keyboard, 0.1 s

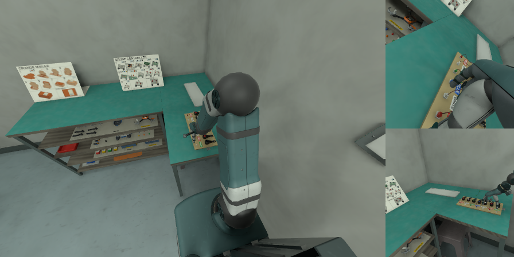R -2 678 532, -6 100 1, -19 -2 98, 57, tips 16 -3 125, 15 94 124, 7 44 74. Base. Head -14 49. Camera 746, 0 75 66, 100 0 0

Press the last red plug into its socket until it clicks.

> f1 x15 thumb 0 3 -4 index 1 -5 -7
